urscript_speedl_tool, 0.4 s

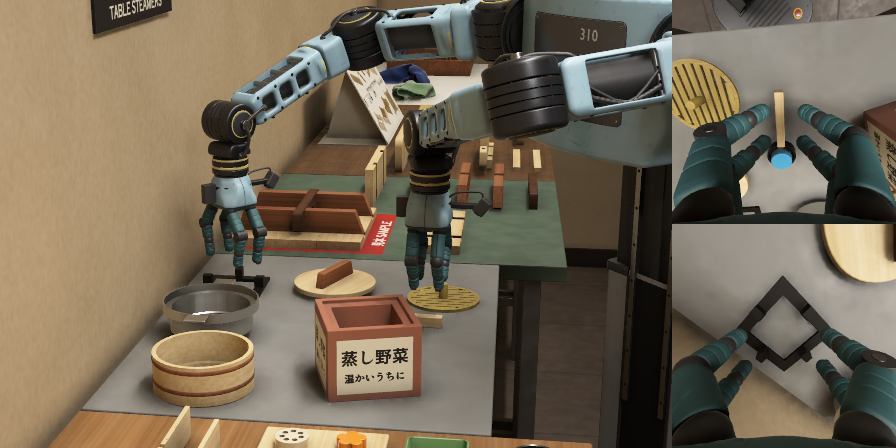R -175 556 1789, 0 100 0, 60 -1 -80, 70, tips 19 -43 131, 19 43 131, -19 43 131, -19 -43 131. L 136 538 1600, 0 100 0, -24 0 -97, 26, tips 19 21 132, 19 -21 131, -19 -21 131, -19 22 131. Base. Camera 1471, 0 27 96, 100 1 0

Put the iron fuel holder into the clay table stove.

speedl(in_tool([0.000, 0.000, 0.000, 0.00, 0.00, 0.00]), a=5) # right
rq_move(95) # right
set_thumb([0.000, 0.000, 0.000]) # right
set_index([0.000, 0.000, 0.000]) # right
set_middle([0.000, 0.000, 0.000]) # right
set_ring([0.000, 0.000, 0.000]) # right
speedl(in_tool([-0.002, -0.006, 0.033, 0.00, 0.00, -0.02]), a=5) # left
rq_move(195) # left
set_thumb([0.000, 0.000, 0.000]) # left
set_index([0.000, 0.000, 0.000]) # left
set_middle([0.000, 0.000, 0.000]) # left
set_ring([0.000, 0.000, 0.000]) # left
set_base([0.000, 0.000, 0.000])
